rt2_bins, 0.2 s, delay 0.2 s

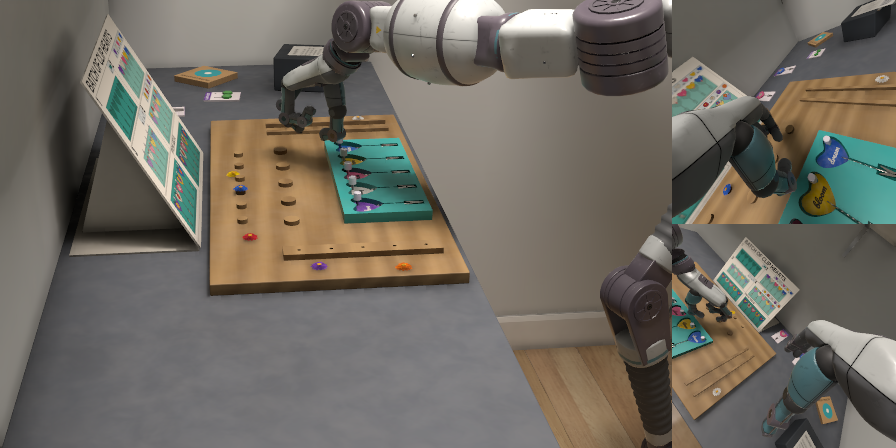R 538 -546 283, 0 0 -100, 100 0 0, 119, tips 21 -14 152, 30 130 154, 6 130 155. L 723 -267 67, 1 -5 -100, -46 89 -5, 20, tips 24 -30 133, 25 -87 135, 9 -54 93. Camera 1542 1374 696, -43 -81 -40, -88 47 0

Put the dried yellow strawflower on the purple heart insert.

0 128 128 128 128 128 128 0 128 128 128 128 128 128 128 128 128 165 125 123 128 128 172 213 128 128 128 128 128 128 128 128 128
